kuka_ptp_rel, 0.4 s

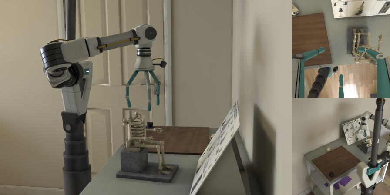R joints 124 61 -103 93 -76 101 -26, 516 -312 243, 0 0 -100, -52 -85 0, 127, tips 0 -70 200, 61 35 200, -61 35 200. Torso joints 293. Camera 897 -1583 485, -28 95 -16, 96 28 -3

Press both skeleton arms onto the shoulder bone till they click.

PTP_REL {A1 1.62, A2 6.22, A3 0.12, A4 1.45, A5 -1.70, A6 2.71, A7 -4.37}
GRIP(127.8)
